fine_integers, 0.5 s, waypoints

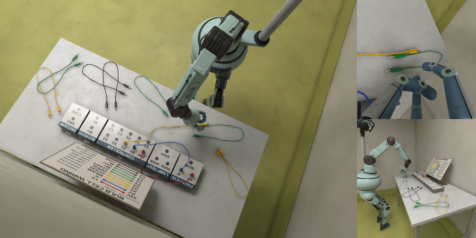R 414 -86 78, 0 61 -79, 14 79 60, 33, tips 0 28 103, 19 11 147, -20 11 147. Base. Camera 881 -323 1531, -31 8 -95, -9 99 11
41441,-8610,7781,-2061,-29224,-9893,3301,0,2820,10255,1935,1133,14678,-1982,1143,14682,0,0,0

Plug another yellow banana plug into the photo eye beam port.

41035,-6424,4833,1912,-29127,-10015,3283,0,2853,10180,1929,1121,14682,-1978,1203,14696,3,49,0
